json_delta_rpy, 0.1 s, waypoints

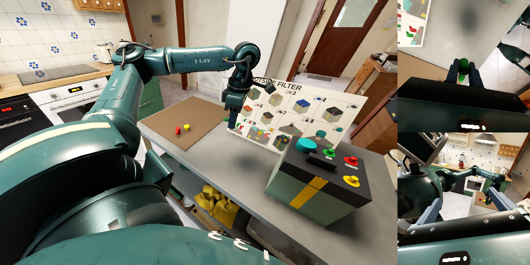R 332 -126 423, -36 93 -7, 86 36 36, 110. L 438 272 183, 0 0 -100, -92 -39 0, 23. Base. Head 48 39. Camera 87 64 454, 52 58 -63, 74 -67 0

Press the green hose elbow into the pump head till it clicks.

{"right": {"position": {"x": -0.1, "y": -0.1, "z": -0.8}}, "left": {"position": {"x": 12.7, "y": -19.2, "z": 6.7}, "rotation": {"roll": -0.3, "pitch": -0.4, "yaw": -9.5}, "grip": 0.00}, "base": {"forward": 0.1, "left": -0.3, "turn_left": 0.0}, "head": {"pan": -0.2, "tilt": 0.0}}
